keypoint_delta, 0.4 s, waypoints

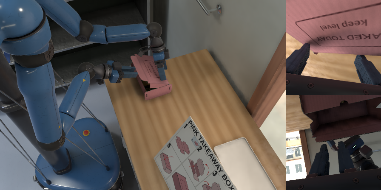R -75 1001 812, 85 44 31, -33 -1 94, 22. L 70 1083 873, 21 90 -37, 10 36 93, 94. Base. Camera 1178, -3 83 56, 100 3 0

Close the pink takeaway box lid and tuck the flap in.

R509492543497506499496507499 L500500501499499496500502504 B500500500
